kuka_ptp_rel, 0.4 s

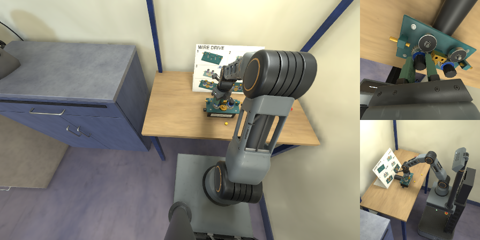R joints 2 27 108 0 45 -36, 498 -14 130, -1 0 -100, 56 -83 -1, 26. Torso joints 554. Base. Head 5 60. Camera 8 172 715, 50 4 -86, 8 -100 0

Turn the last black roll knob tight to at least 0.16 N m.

PTP_REL {A1 -0.09, A2 0.01, A3 0.04, A4 -0.13, A5 -0.18, A6 48.12}
GRIP(20.4)
